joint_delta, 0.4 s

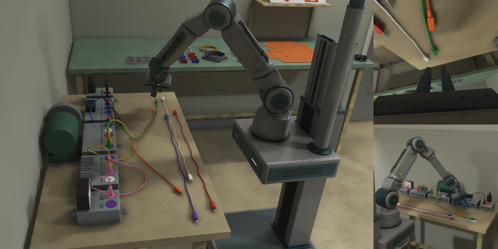R joints 11 34 -22 111 -57 33 -54, 457 -377 889, -8 -68 -73, 97 -23 10, 19. Torso joints 458. Base. Camera 715 1209 1580, -22 -85 -48, -97 22 5

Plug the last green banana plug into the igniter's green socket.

R426579424517382464588500
